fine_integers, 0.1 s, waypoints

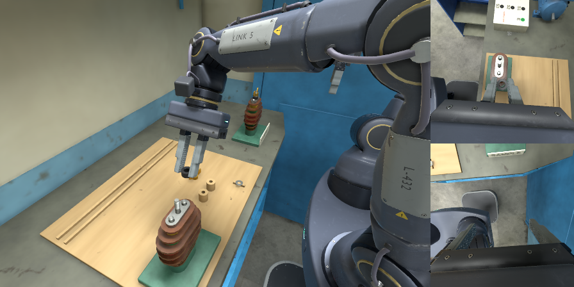R 199 -321 288, 0 0 -100, 0 -100 0, 110. L 437 218 247, 1 50 -87, 100 -1 0, 21. Base. Camera 250 502 534, 34 -76 -56, -91 -42 2
19891,-32070,28833,-31401,10,35,11000,43709,21772,24695,-19403,-19202,-5176,2071,0,0,0

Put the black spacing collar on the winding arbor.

19871,-32016,28855,-31413,10,16,11000,42959,27039,23502,-19323,-19267,-5204,1082,10,4,-1
